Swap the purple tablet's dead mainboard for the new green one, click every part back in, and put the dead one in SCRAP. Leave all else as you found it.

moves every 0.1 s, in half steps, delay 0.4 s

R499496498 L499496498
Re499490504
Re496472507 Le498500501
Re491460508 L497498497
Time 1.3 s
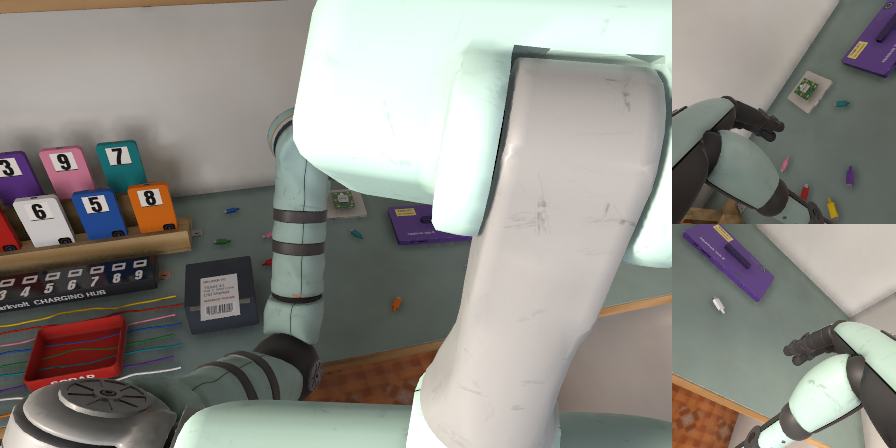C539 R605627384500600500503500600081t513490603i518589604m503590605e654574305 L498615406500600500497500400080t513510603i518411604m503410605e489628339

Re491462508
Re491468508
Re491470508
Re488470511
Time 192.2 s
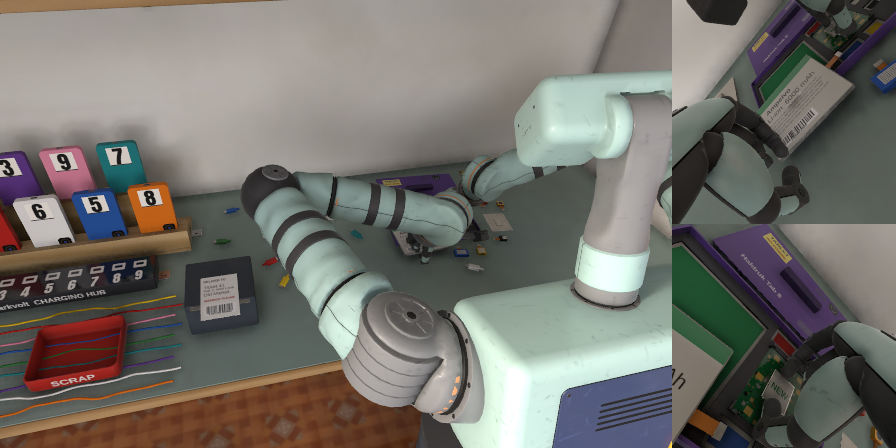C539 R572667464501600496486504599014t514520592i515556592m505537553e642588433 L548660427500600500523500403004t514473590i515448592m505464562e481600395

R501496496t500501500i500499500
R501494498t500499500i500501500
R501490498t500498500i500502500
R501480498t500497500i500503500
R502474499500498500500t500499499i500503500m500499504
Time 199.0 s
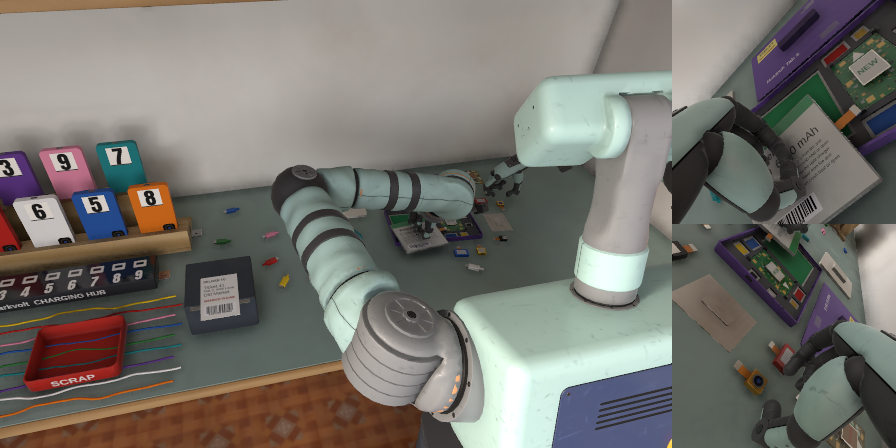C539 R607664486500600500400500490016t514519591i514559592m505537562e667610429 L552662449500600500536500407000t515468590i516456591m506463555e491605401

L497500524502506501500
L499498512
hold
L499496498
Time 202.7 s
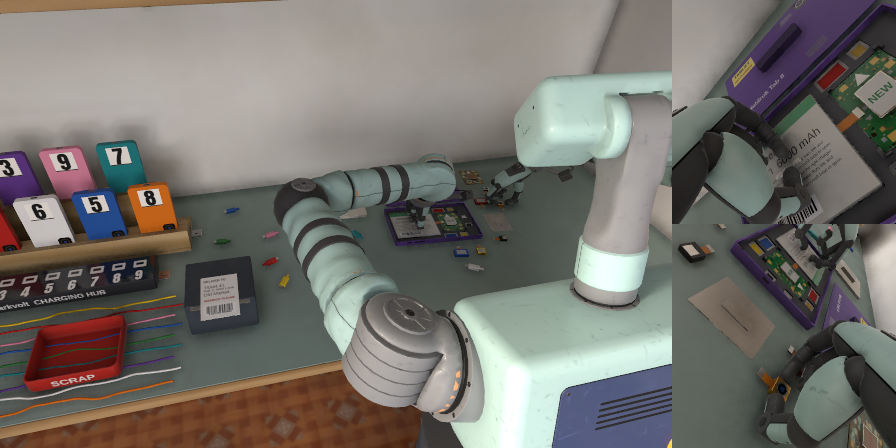C539 R607668482500600500400500491008t514524590i515552591m505537562e670611428 L551666461503600492522492403011t514478590i515445591m506463555e492611402

Rt500502500i500497500 L499494498
Rt500504500i500495500 L499484498
Rt500504500 L499472498500502500500
Rt500499500i500499500 L495468496502508499500
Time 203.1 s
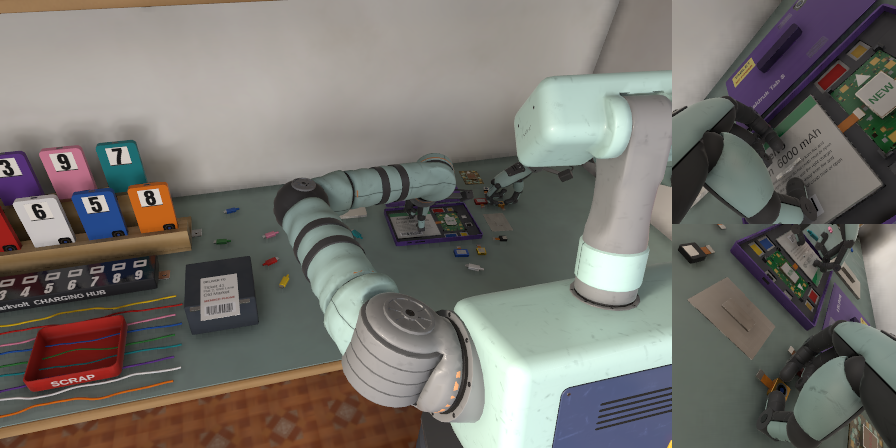C539 R607668482500600500400500491007t515525590i515553591m505537563e670611428 L551666461503600492522492403019t514482590i514439591m506463561e492611402

Rt501503498i501497498m500500499 L487470494502514499500
R499498498m500500497 L479478494505524497500
Rt501504498i501496498 L472484496507532498500
Rm500500497 L468486495507534498500
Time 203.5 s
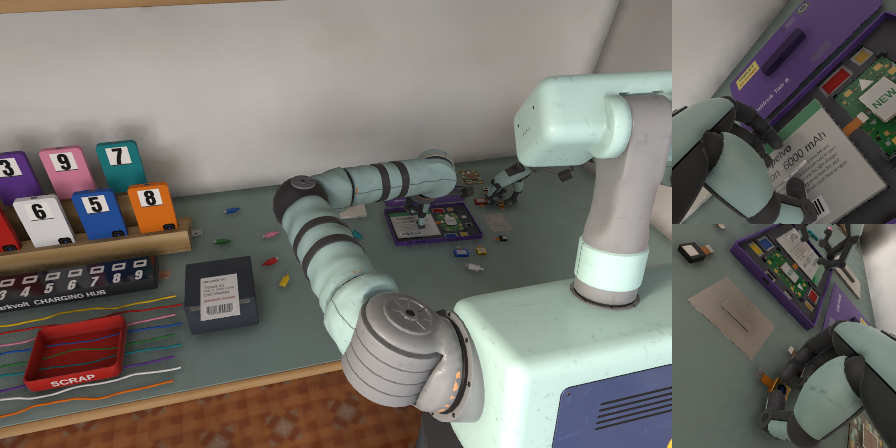C539 R607668482500600500400500491004t514527591i515551592m505537563e670611428 L551662461502600492521492402019t514483590i514438591m506463562e491608401

Rt500505498i500495498m500500497 L468488495505534495500
Rt500506498 L470490496505534495500
L470490496507534498500
Rt500507497i501493497m500500498 L471488494507534498500
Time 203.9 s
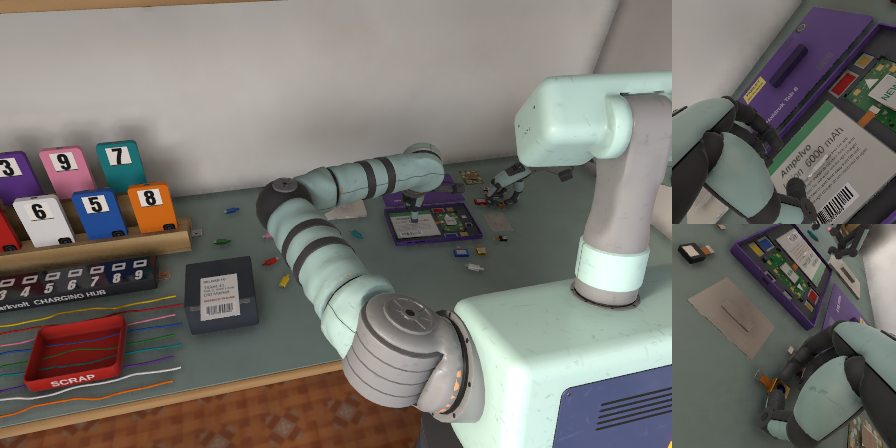C539 R607668482500600500400500491004t515527590i516550591m505537560e670611428 L546658460503600496501496400019t514483590i514438591m506463562e482609396

L471488494505534495500
Rt501508496i502492496m500500498 L470488496505534495500
L470490496507536498500
Rt501510496i502491495m500501498 L470490496507536498500
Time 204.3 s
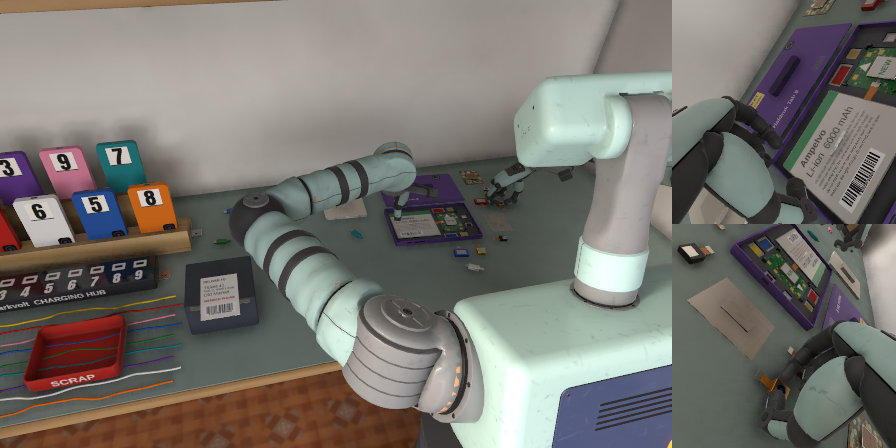C539 R607668482500600500400500491004t515527590i515550591m505537557e670611428 L540656460504600500475501403019t514483590i514438591m506463562e473612389

L470488496507534496500
L470488496507534496500
L470488496507534498500
L470488496507536498500
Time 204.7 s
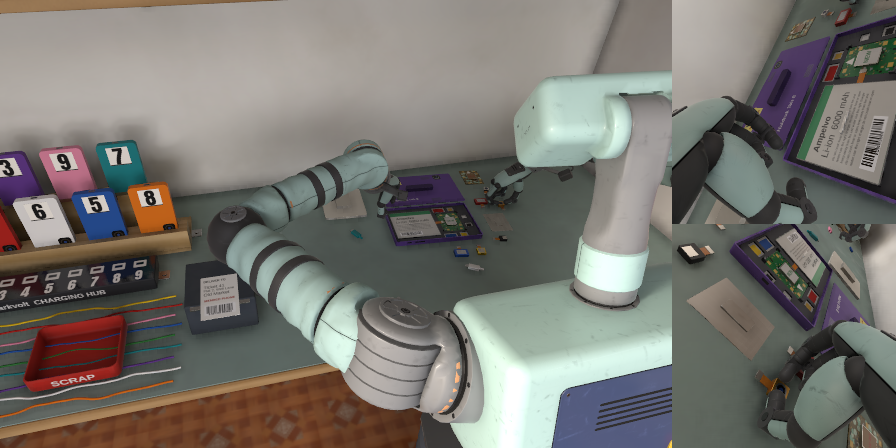C539 R607668482500600500400500491004t515527590i516550591m505537555e670611428 L534654459507600503451506413019t514483590i514438591m506463562e467613384

L470490496507536498500
L472488496507532498500
L476490495507528498500
L482492497505522497500
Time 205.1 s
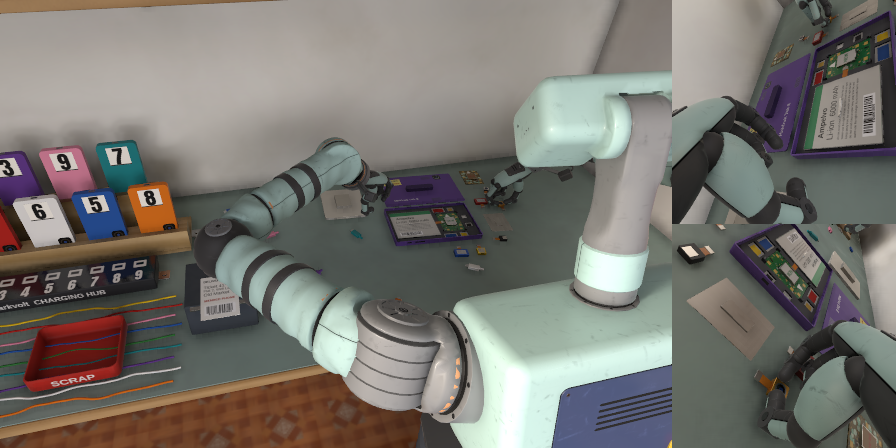C539 R607668482500600500400500491004t515527590i516550591m505538554e670611428 L527652459511599506431512429019t514483590i514438591m506463562e464616380

L486494498502516499500
L492494498502510501500
hold
L501498498500500500500
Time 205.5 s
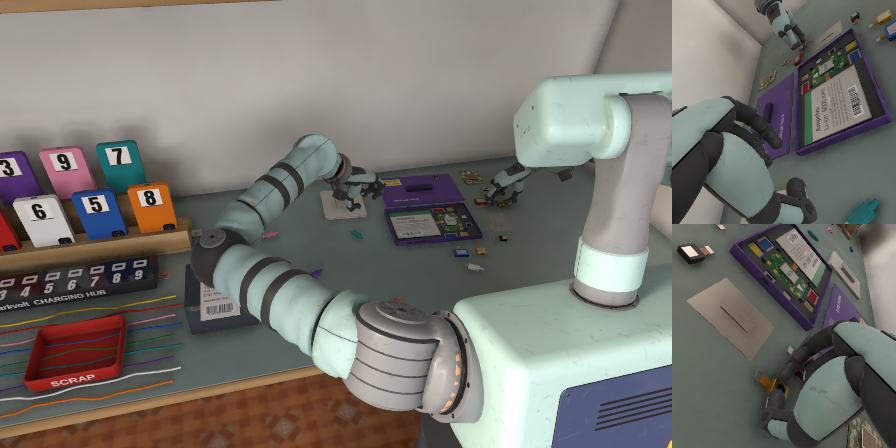C539 R607668482500600500400500491004t515527590i516550591m505538554e670611428 L521650458515599508416517448019t514483590i514438591m506463562e463619379

hold
hold
hold
R501494498
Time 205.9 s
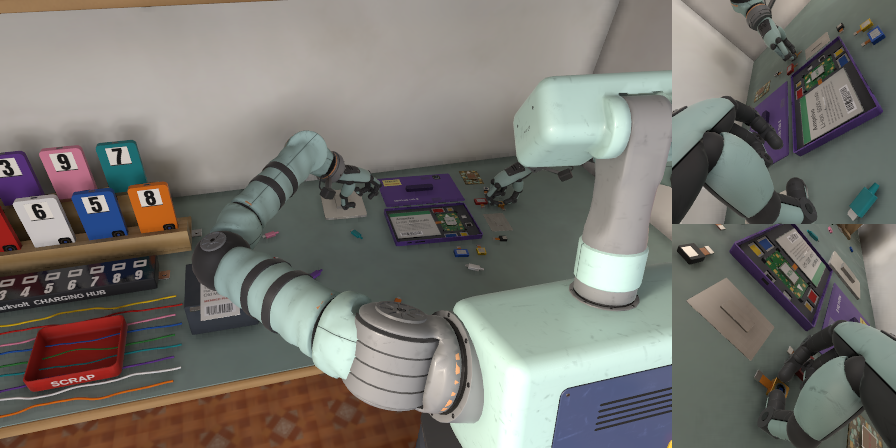C539 R607668482500600500400500491004t515527590i516550591m505538554e670611428 L520650458516598509413518453019t514483590i514438591m506463562e464619379

R501490498
R501478498
R495470496 L501496496
R471470492502498501500
R446478486500496500500
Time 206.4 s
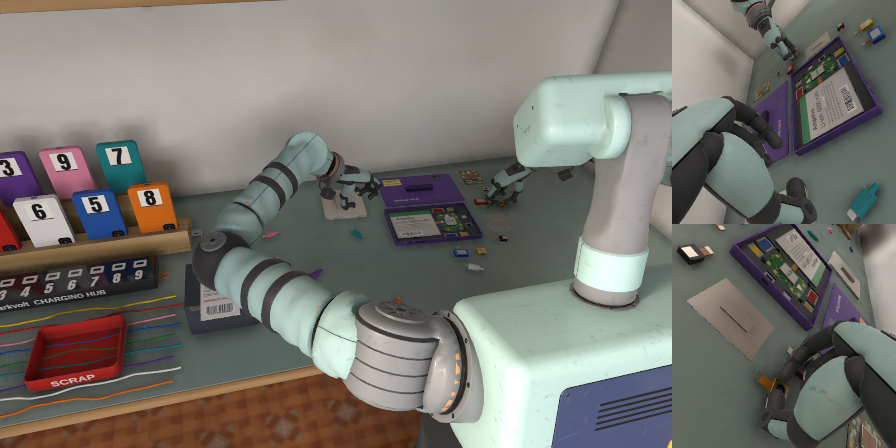C539 R607667483500600500400500491004t515527591i516550591m505538554e670610428 L520650458516598508414518453019t514483590i514438591m506463562e464619379

R422488482500496500500
R404494479500494500500
R402496478500494500500
R410496480502496501500
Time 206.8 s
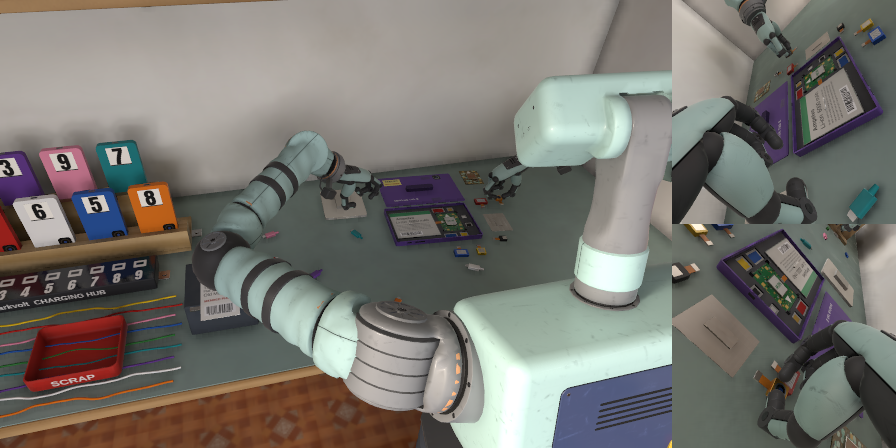C539 R601662481500600500401500489004t515527591i516550591m505538554e667608429 L520650458516598509414518453019t514483590i514438591m506463562e464619379

R436502484502496501500
R462506489
R483504493
R495500496
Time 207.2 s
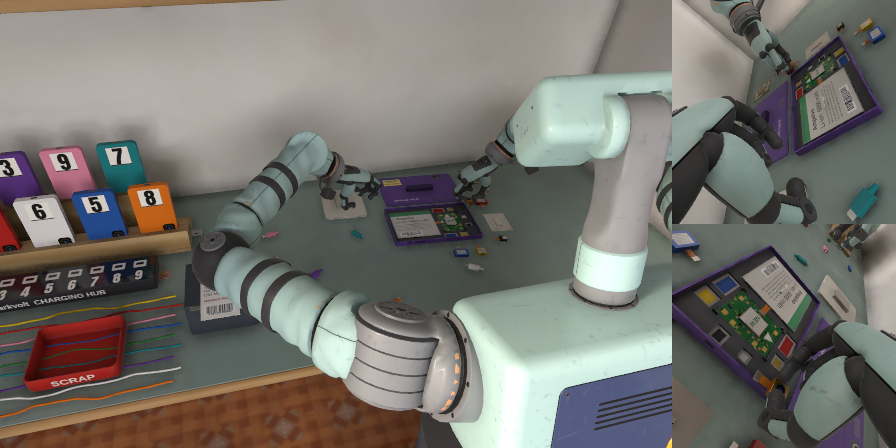C539 R580662477501600500401501486004t515527591i516550591m505538554e656609433 L520650458516598508414518453019t514483590i514438591m506463562e464619379

hold
hold
hold
hold
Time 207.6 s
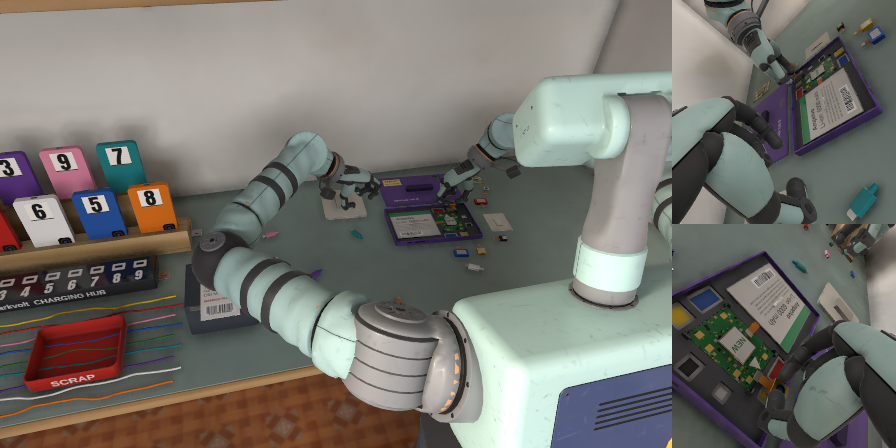C539 R574663476501600500401501485004t515527591i516550591m505538554e652610434 L520650458516598508414518453019t514483590i514438591m506463562e464619379

hold
R503496497
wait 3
R501500498501504498500
R501502498501508498500
R501504498501510498500
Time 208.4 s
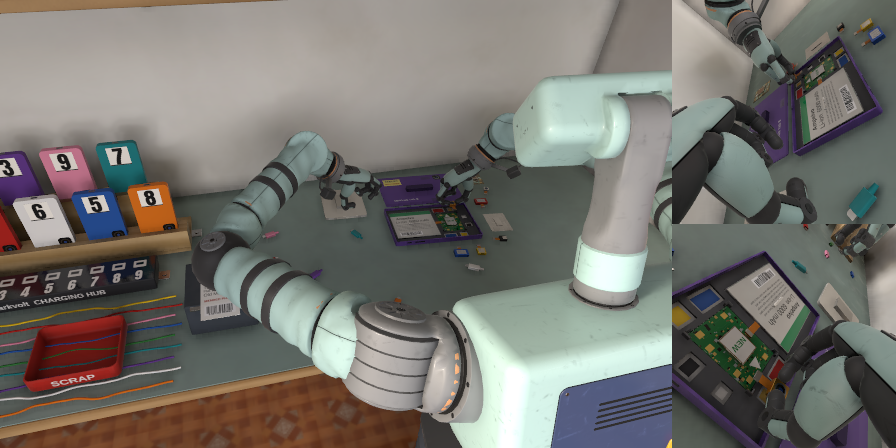C539 R575663476500600500401500485004t515527591i516550591m505538554e652610434 L520650458516598508414518453019t514483590i514438591m506463562e464619379

R501504498499510496500t502510495i501491496m500500499
R501504498
R501508498500502500500
R501508498
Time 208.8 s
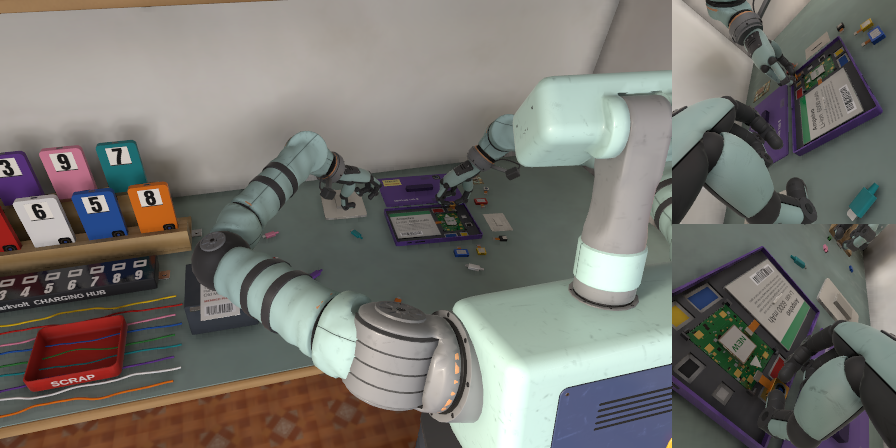C539 R575664476502600500400502491004t515527591i516550591m505538554e652610434 L520650458516598508414518453019t514483590i514438591m506463562e464619379

R501506498
hold
hold
hold
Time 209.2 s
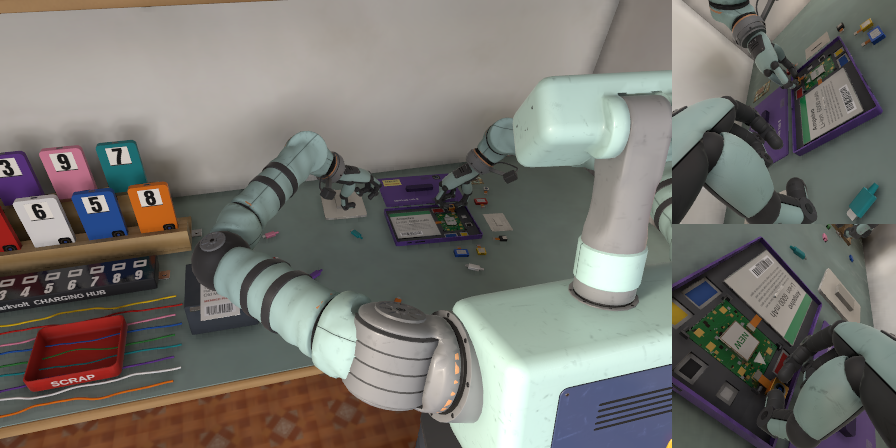C539 R575666476503600500400503492004t516527591i516550592m505538553e652611434 L520650458516598508414518453019t514483590i514438591m506463562e464619379

R501500498t501505498i500496498
R501498498t500501500i500499500
Rt500499500i500501500e491496502
R501496498t500498500i500502500
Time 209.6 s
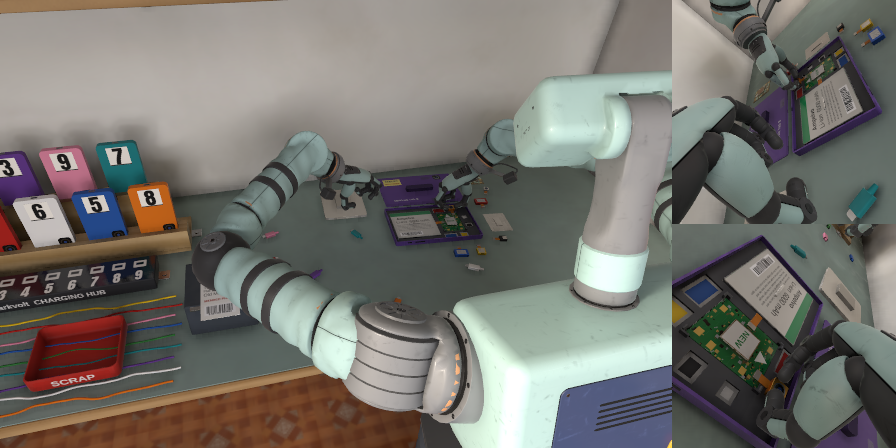C539 R575666476503600500400503492004t516527591i516550592m505538553e652611434 L520650458516598508414518453019t514483590i514438591m506463562e464619379

R501494498t500497500i500503500
R503492497t499494500i499507500m500499503
R507488498501498498500t498490501i498511500m500499506
R511486499501496496500t498491500i498511500m500499506
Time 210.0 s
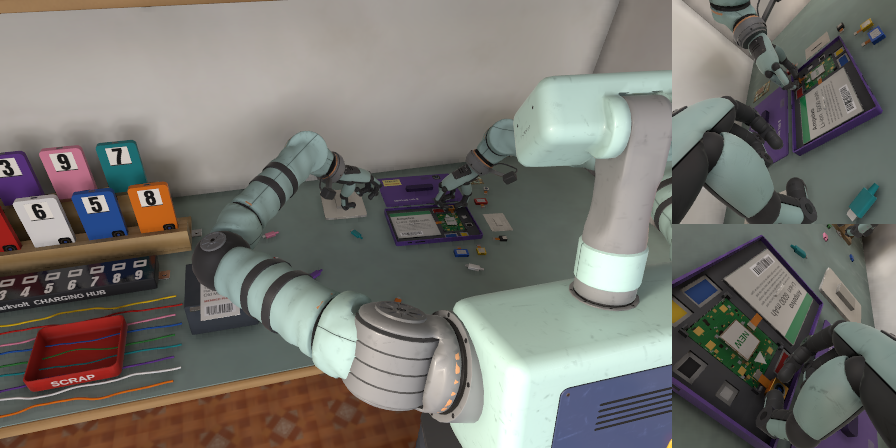C539 R574666476503600500400503492005t516526591i516551592m505538553e652610434 L520650458516598508414518453019t514483590i514438591m506463562e464619379

R516488501502494492500m500500505
R522492502501492488500m500500504
R522494502501492490500i499501500
R518496501500492492500
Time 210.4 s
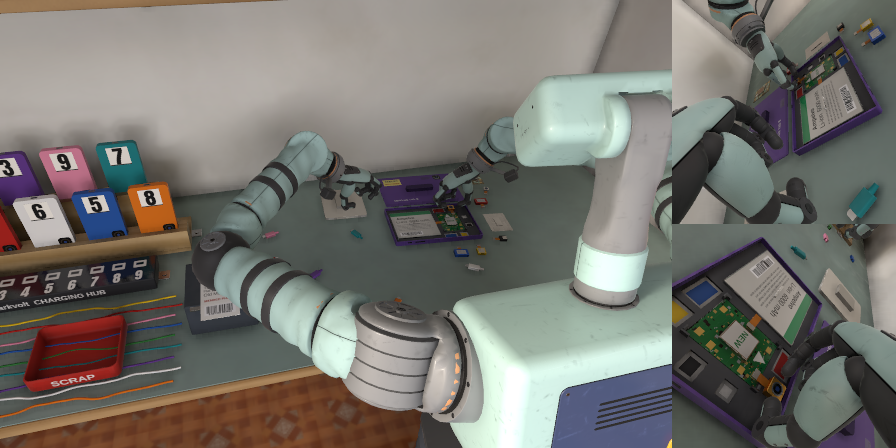C539 R576665476504600500401504491019t514517591i515561592m505536558e652609434 L520650458516598508414518453019t514483590i514438591m506463562e464619379

R511496499
hold
hold
hold
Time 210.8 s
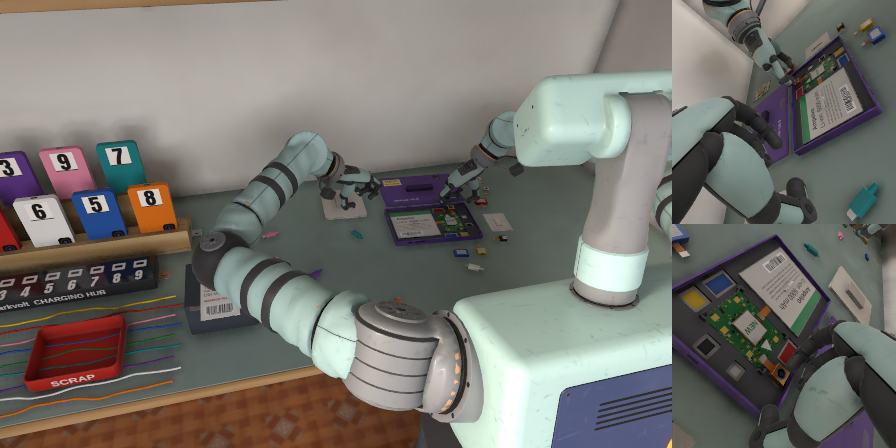C539 R580664477511599502402512485023t514515591i513564592m505536562e652607434 L520650458516598508414518453019t514483590i514438591m506463562e464619379

R503500497
R505506497
R505508497500502500500
R501508498
R501510498
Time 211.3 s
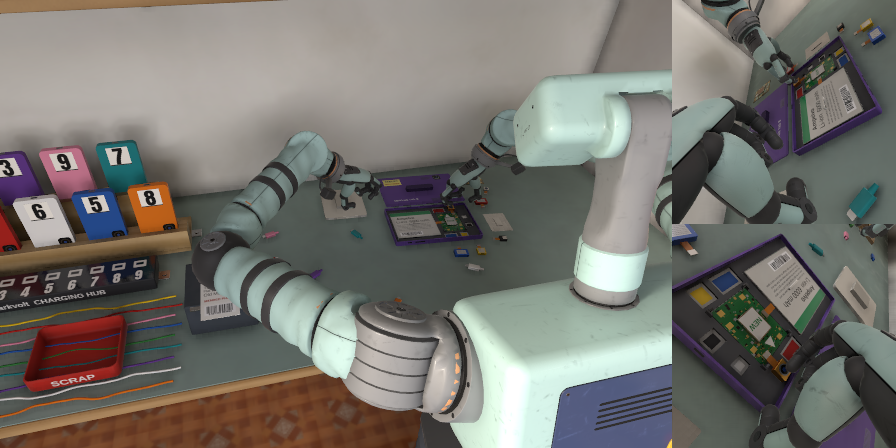C539 R581664477512599502402512485023t514515591i513564592m505536562e652607434 L520650458516598508414518453019t514483590i514438591m506463562e464619379

R502512499
R503518497
R505524497i499502502
Ri499503503
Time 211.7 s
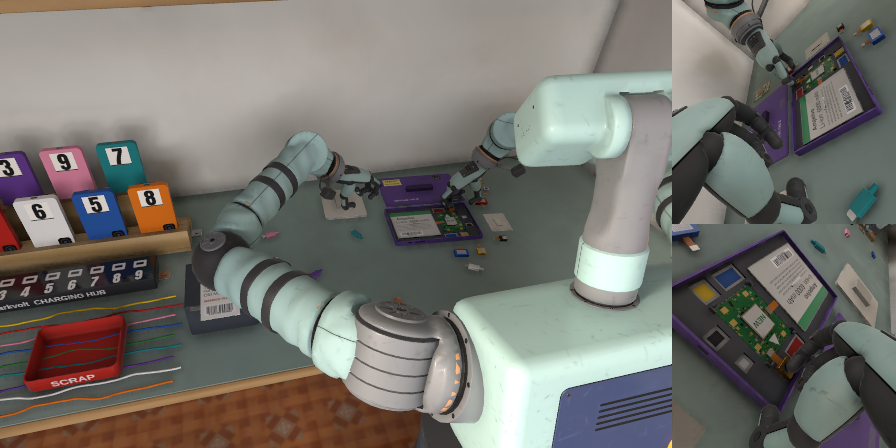C539 R581666477512599502402512485022t514515591i514563590m505536562e652608434 L520650458516598509414518453019t514483590i514438591m506463562e464619379

R505520497i499504504
Ri499505505
R507520498
R507518498t500503500i499501505
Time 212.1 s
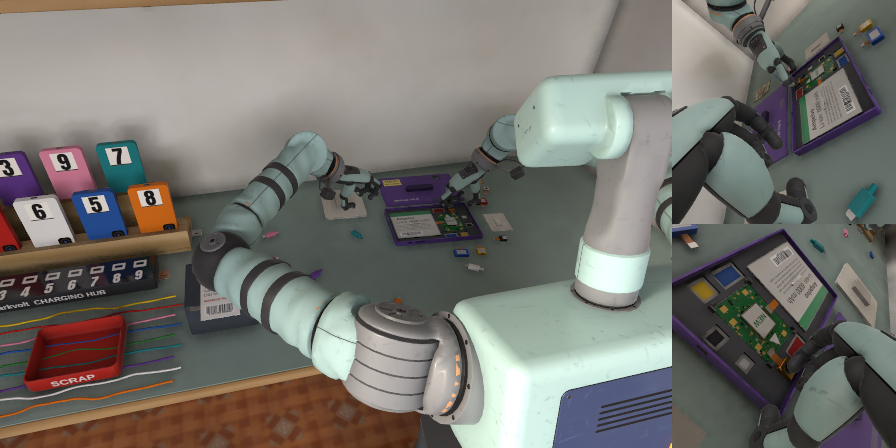C539 R580666477510599501402510486022t514515591i514562588m505536562e652609434 L520650458516598509414518453019t514483590i514438591m506463562e464619379

R507512498502498494500t500505500i500498504
R507506498t500505500i500497503
R507500498t500504500i500497502
R507494498t500503500i500497502
R505484495i500497502
R505476489t500502500i500496501
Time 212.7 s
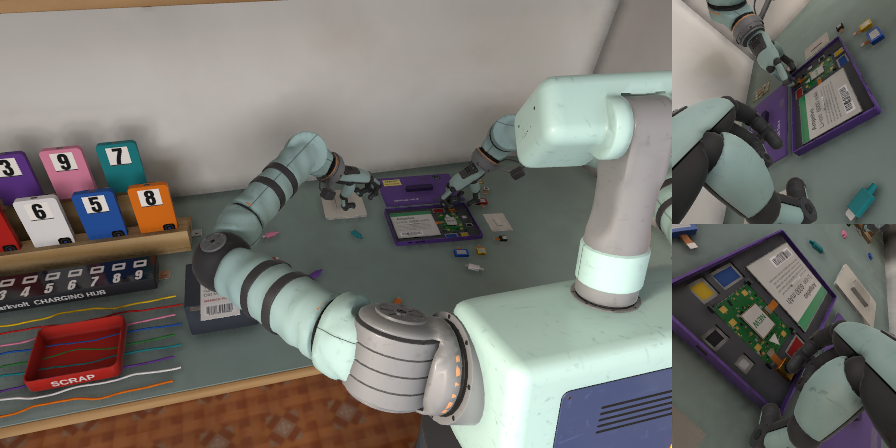C539 R580666477510599502402510486018t514518591i514561590m505536562e652609434 L520650458516598508414518453019t514483590i514438591m506463562e464619379

R505478462499502502500t501502500
R507486431500504506500t500499499i500499499e548484487
R509494409499504510500t501502498i501496498m500500499e560484480
R511496397497502512500t500501500i500499500m500500501
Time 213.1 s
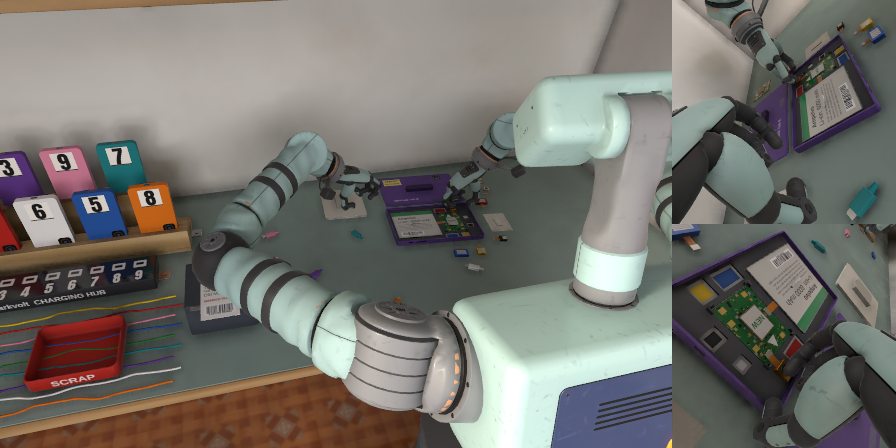C539 R581664477512599502402512485013t514521591i514557592m505536562e653607434 L520650458516598508414518453019t514483590i514438591m506463562e464619379

R511498397497502512500t500502499i500497499m500500499
R510500407497504510500t500500501i500501501m500500501
R507506431t500500501
R504512457497500503500t500500501
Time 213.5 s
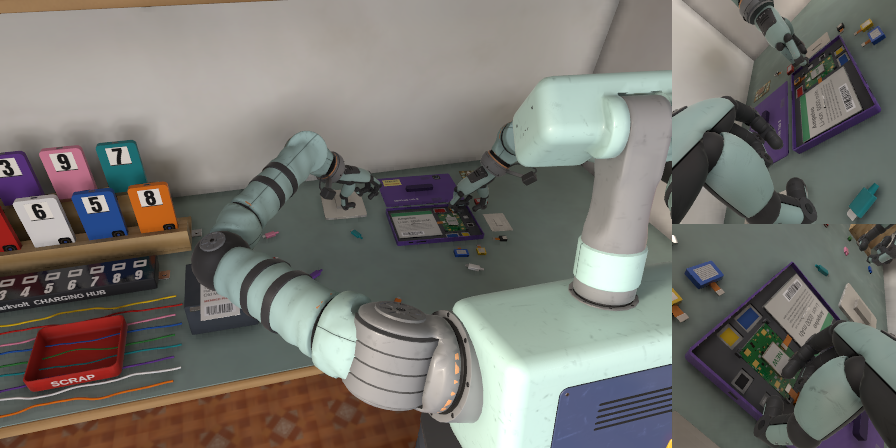C539 R583662462507600502401507488010t514523590i515554591m505536562e666603429 L520650458516598509414518453019t514483590i514438591m506463562e464619379

R502510480
hold
hold
hold
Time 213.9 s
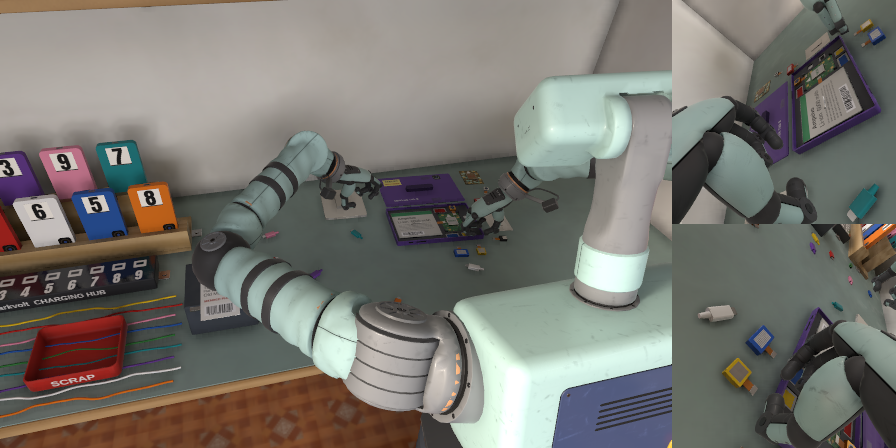C539 R584663445501600501401501489009t514524591i515554592m505536562e674603425 L520650458516598509414518453019t514483590i514438591m506463562e464619379

R501502488500506500500
R502506480500510500500
R502510480499508502500
R502514484499506502500
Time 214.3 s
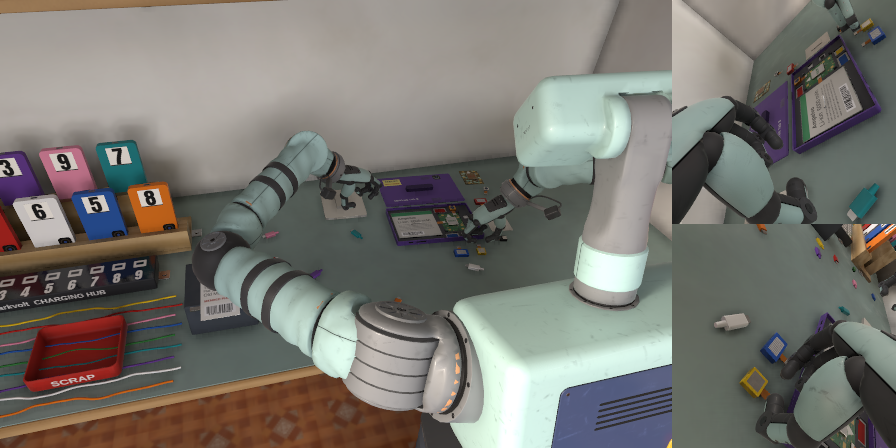C539 R584664443500600500401500489009t514524591i515554592m505536562e674603425 L520650458516598508414518453019t514483590i514438591m506463562e464619379

R503512490
R501506496
hold
R499498498
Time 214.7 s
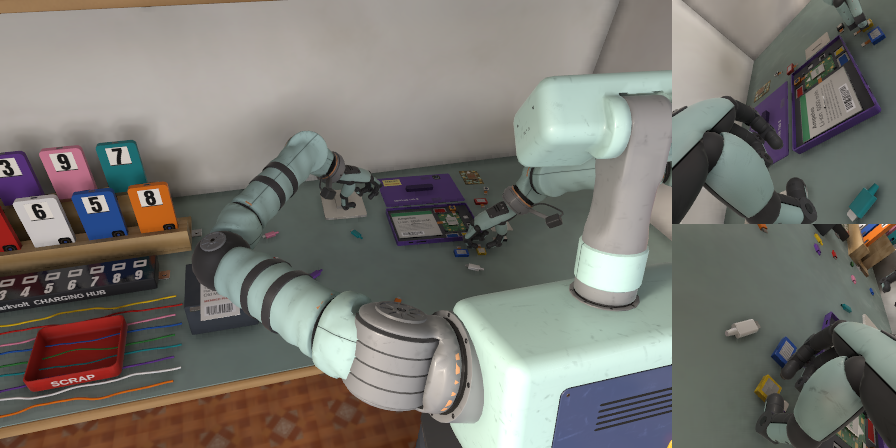C539 R585667440500600500400500495009t514524591i515554592m505536562e676603424 L520650458516598509414518453019t514483590i514438591m506463562e464619379

hold
hold
hold
hold
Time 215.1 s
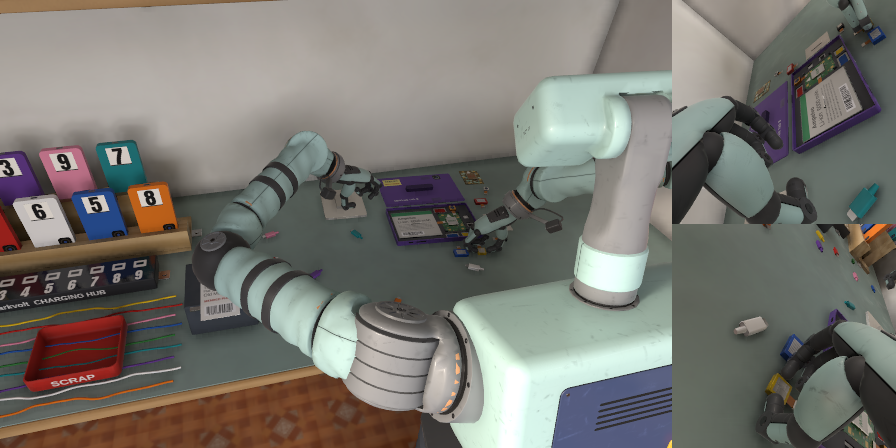C539 R585668439500600500400500496009t514524591i515554592m505536562e676604424 L520650458516598508414518453019t514483590i514438591m506463562e464619379

Rt500505500i500495500
hold
Ri500495500
Rt500501498i500498498
Rt501503497i501496497m500500498
hold
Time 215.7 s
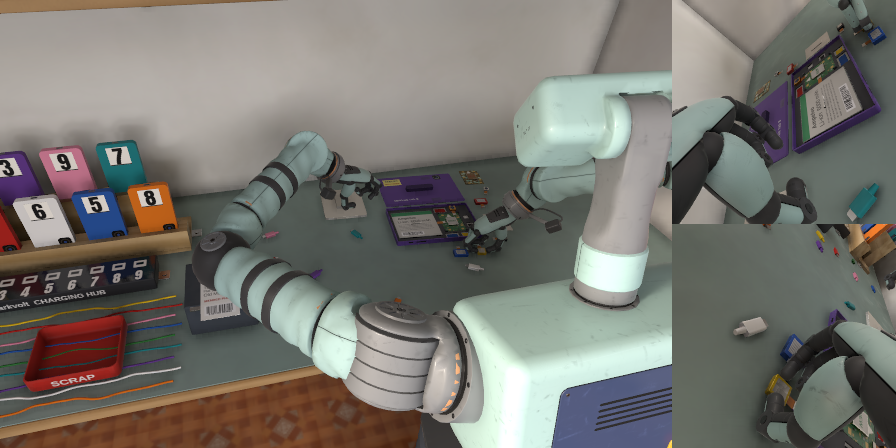C539 R585668439500600500400500496006t514526591i515552593m505536562e676604424 L520650458516598508414518453019t514483590i514438591m506463562e464619379

Rt501505498i501496498m500500497
R501498498i501495498m500500497
hold
Rt501507498i501494498m500500497
hold
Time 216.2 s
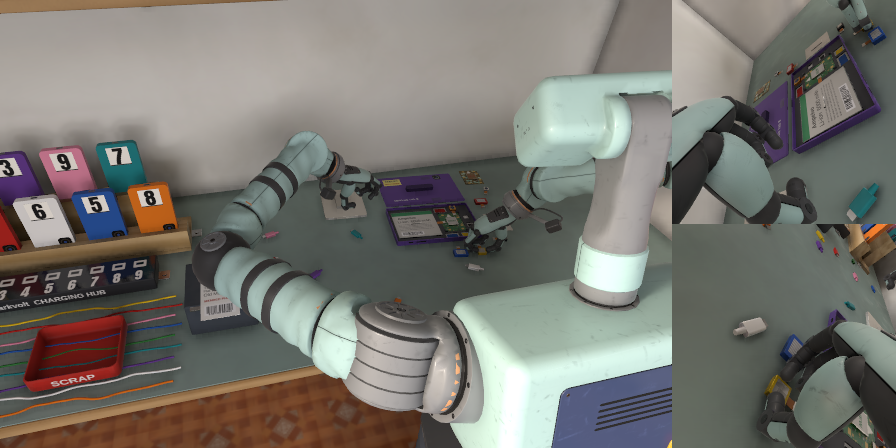C539 R585668439500600500400500496006t515525590i515552591m505536561e676604424 L520650458516598508414518453019t514483590i514438591m506463562e464619379

Rt500508497i501493497m500500498
R501498498
R501496498t500509496i501492496m500501498
R501490498
